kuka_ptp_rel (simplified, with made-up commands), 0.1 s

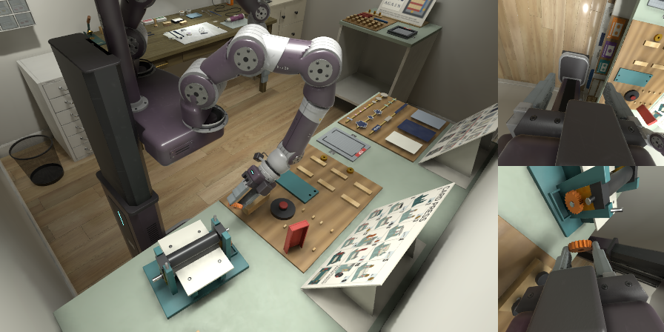R joints 57 49 30 115 -48 37 105, 44 -347 966, -69 25 -68, -63 25 73, 41. L joints -33 23 21 88 0 48 33, 412 -42 1148, 0 0 -100, 0 -100 0, 94. Torso joints 866. Base. Camera -368 -769 1679, 53 49 -69, 71 -70 5

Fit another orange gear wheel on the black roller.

R: PTP_REL {A1 1.56, A2 -0.71, A3 0.44, A4 -0.71, A5 -0.21, A6 0.79, A7 4.08}
R: GRIP(31.8)
